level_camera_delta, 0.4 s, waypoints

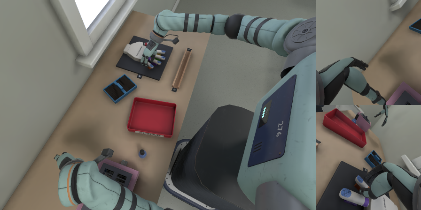R -12 671 550, -3 100 -1, -71 -2 -71, 23, tips 12 22 104, 18 57 105, 3 57 106. L -218 563 61, 1 100 0, 90 -1 -44, 81, tips 13 10 103, 18 -89 104, 3 -90 105. Base. Camera 1513, 4 90 43, 100 -5 0

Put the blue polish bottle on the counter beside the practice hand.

R500455485500500500501t500500500i500500500m500500500 L500500500500500500500 B500500500
